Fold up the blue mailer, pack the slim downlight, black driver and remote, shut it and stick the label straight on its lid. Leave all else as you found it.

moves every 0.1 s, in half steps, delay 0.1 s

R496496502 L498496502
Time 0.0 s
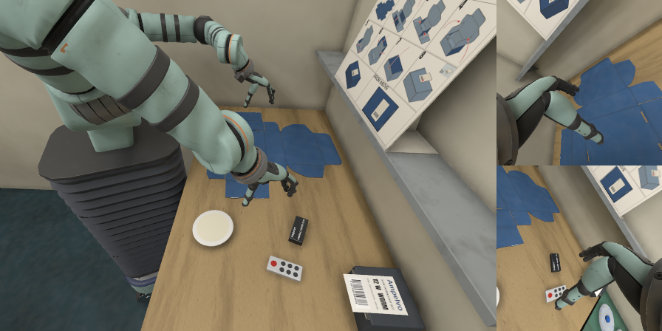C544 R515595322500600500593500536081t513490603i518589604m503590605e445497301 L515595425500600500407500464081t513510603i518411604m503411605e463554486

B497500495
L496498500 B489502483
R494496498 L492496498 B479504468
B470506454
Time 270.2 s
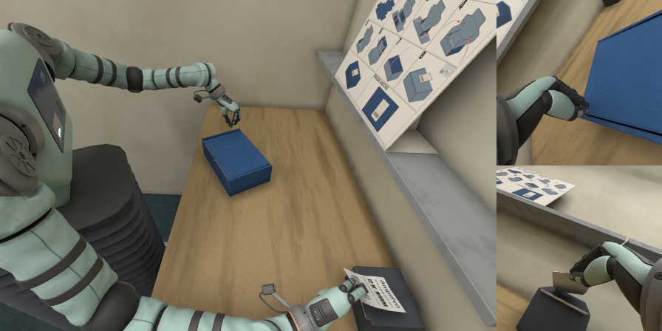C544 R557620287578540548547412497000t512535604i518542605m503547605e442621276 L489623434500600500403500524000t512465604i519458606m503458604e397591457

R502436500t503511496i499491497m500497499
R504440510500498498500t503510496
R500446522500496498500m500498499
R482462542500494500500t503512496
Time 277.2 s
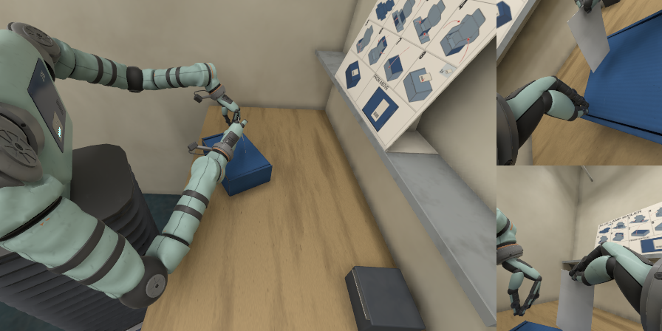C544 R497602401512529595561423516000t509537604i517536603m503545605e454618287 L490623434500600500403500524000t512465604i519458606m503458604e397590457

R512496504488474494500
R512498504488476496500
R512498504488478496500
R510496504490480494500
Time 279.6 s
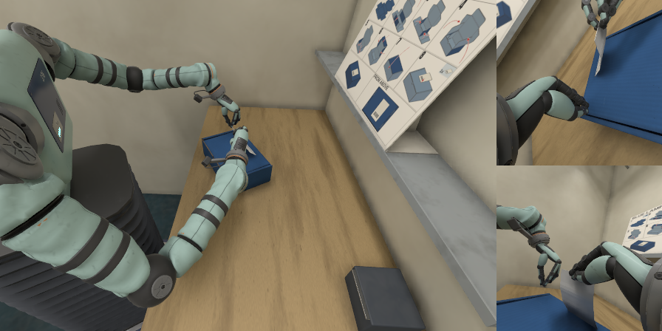C544 R496610400483542589546423545000t509537604i518537604m504545606e458616287 L489623434500600500403500524000t512465604i519458606m503458604e397591457

R494502496 L504492486
R488508494 L510488474
R486510492 L514486472
R486510492 L514488472
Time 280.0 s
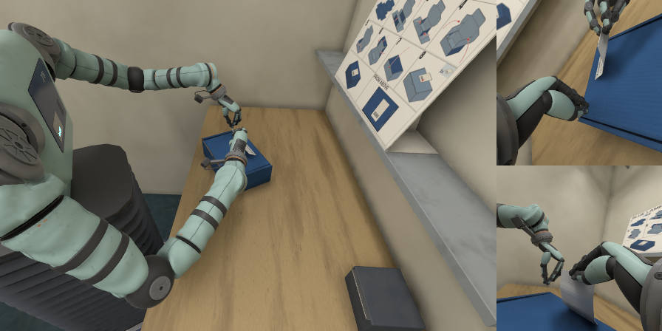C544 R494611399483542589546423545000t509537604i518537604m504545606e456617287 L491622431500600500403500524000t512465604i519458606m503458604e399590456

R486514492 L514490470500502500500
R486516492 L512492472
R486518494 L512498474
R486520494 L510500474
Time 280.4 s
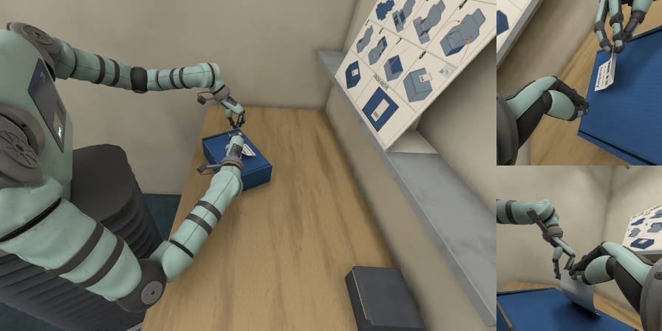C544 R492615398483542589546423545000t509537604i518537604m504545606e452619286 L494620425500600500403500525000t512465604i519458606m503458604e403590453

R488522494 L510500476
R490518494 L508502480
R494510496 L504500488
hold
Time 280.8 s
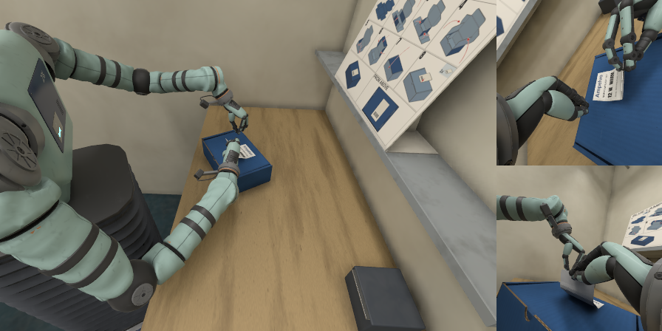C544 R489620396483542589546423545000t510537604i518537604m504545606e447622287 L497621420500600500403500525000t512465604i519458606m503458604e406590450

hold
hold
hold
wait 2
R498496502
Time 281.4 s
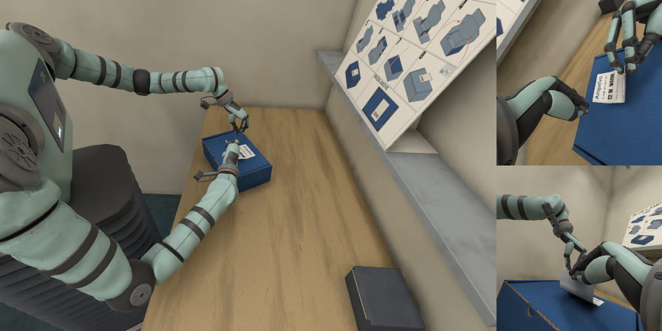C544 R489620396483542589546423545000t510537604i518537604m504545606e446622287 L497621420500600500403500525000t512465604i519458606m503458604e407590450

hold
hold
R496498500 L508502480
R496498500500502500500 L518506460
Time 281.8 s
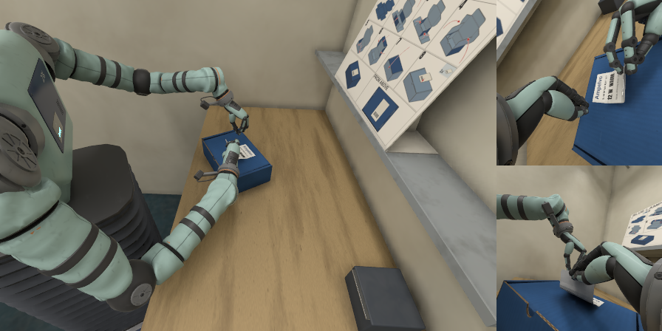C544 R489620397483542589546423545000t509537604i518537604m504545606e446622287 L497621420500600500403500525000t512465604i519458606m503458604e407590450

Rt504506498 L522508456
R498496502500502500500t504505499 L522508454
L518510458
Rt504506498 L514512466
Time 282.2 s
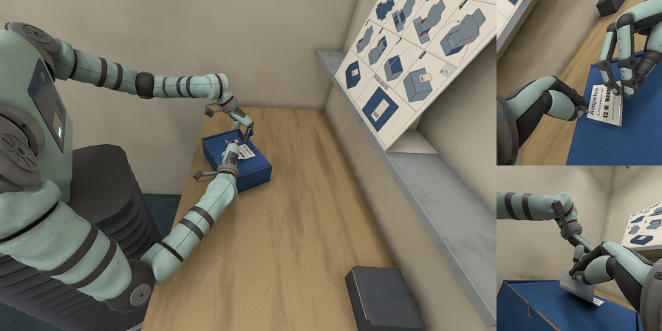C544 R489620397485542589547423544000t509537604i518537604m504545605e446622287 L502624410500600500403500525000t512465604i519458606m503458604e412591444

R496498502t504505499 L508516480
L502524494
L498528498
Rt504506498 L498524500
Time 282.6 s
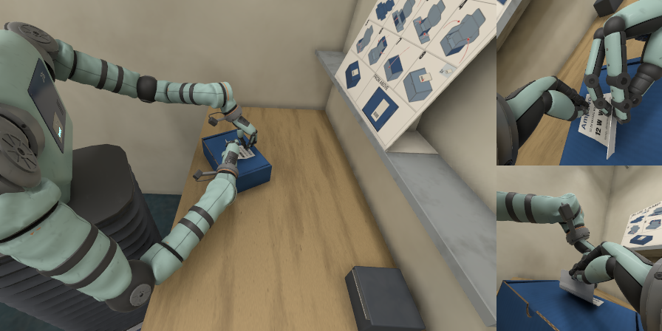C544 R489620397485542589547423544000t509538604i518537604m504545606e446622287 L505628405500600500403500525000t512465604i519458606m503458604e415592439

Rt504507497i499496498 L496514502
Rt504505498i499497499 Lt501488496i499508497m500503499
Lt503479490i498515493m501507497
Lt504476487i497517491m501508496
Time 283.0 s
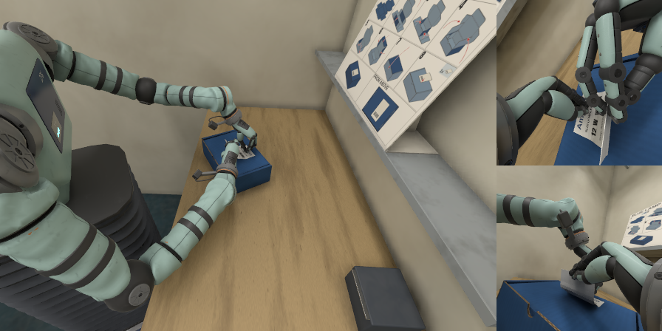C544 R489620397485542589547423544000t510538604i518537604m504545606e446622287 L505630405501600500403501525000t512464604i519458605m503458604e414593439

L496510502t504477488i497517491
R498496500
Rt502502499i500499499m500499499
Rt500501500i500501500m500499500
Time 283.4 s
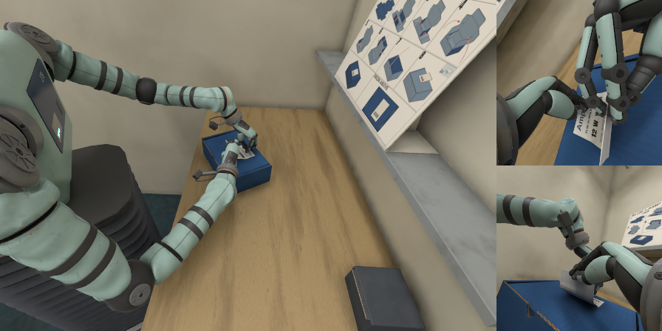C544 R489620397485542589547423544000t509537604i517537604m504545606e446622287 L505631405501600500403501525000t511460602i518460605m504459604e414593438

Rt500499500m500501500
Rt501499500i500503501m500502500
Rt501498500i500504502m500503500
Rt501497500i500505502m500503500 Lt503487493i499510495m499504498
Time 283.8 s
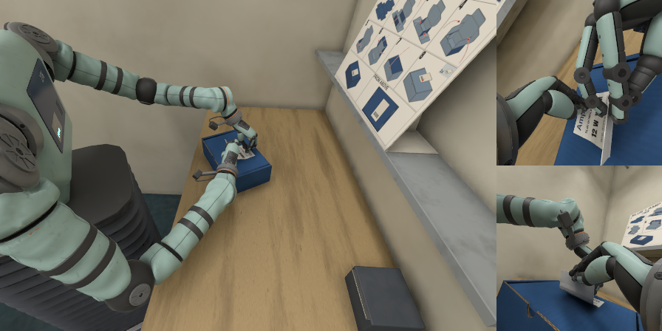C544 R489620397485542589547423544000t508536604i517536603m504546606e446622287 L505631405501600500403501525000t511460602i518461605m504459604e414593438

Rt503492501i501514502m500507500 Lt501495497i500504498m499501499
Rm500505500 Lt501503500i502499501m499498501
Rt504493500i500510500m500502499
Lt501502500i502498501m499498502
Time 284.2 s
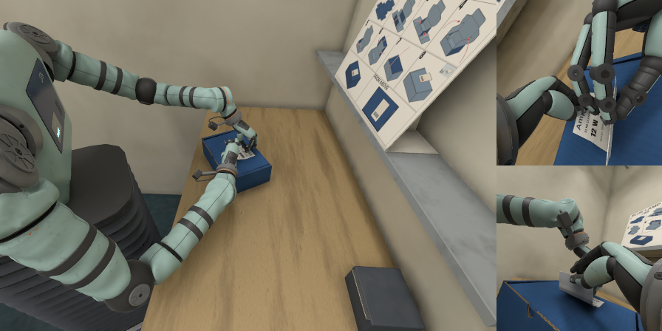C544 R489620397485542589547423544007t510530604i518547606m504552606e446622287 L505631405501600500403501525000t510462602i517461604m503458604e414593438

Rt503497500m500499500 Li502497501
Lt502491496i500503499m500501500
Rt502497500i500501500m500501500 Lt503481491i499510495m500504498
R498496500 Lt504478489i498512493m501506497
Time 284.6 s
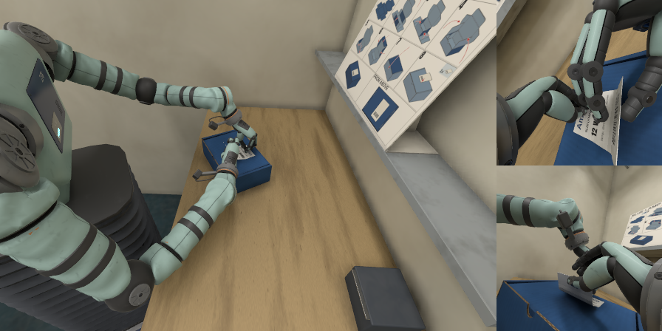C544 R489620397485542589547423544013t513526604i517552605m504552605e446622287 L505631405500600500403500525000t510463602i519462604m503459604e414593439

R496494494t501496500i500503500m500503500 Li499513493
R492488486 Lt506480490
R490482478t499496500i500504500m500504500
R492480470498500500500t500498500
